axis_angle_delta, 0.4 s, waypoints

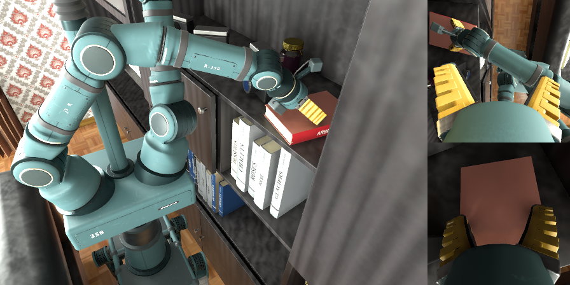R 277 480 409, 6 72 -69, 100 -9 0, 76. L 225 269 703, 27 2 -96, 0 -100 -2, 87. Camera 740 -25 851, -67 33 -66, 45 89 -1

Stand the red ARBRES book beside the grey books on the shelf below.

right position: 0.9 -7.6 -0.6; rotation: -0.06 0.01 -1.00 12.0; gripper: 7.5
left position: 0.0 0.0 0.0; gripper: 8.7
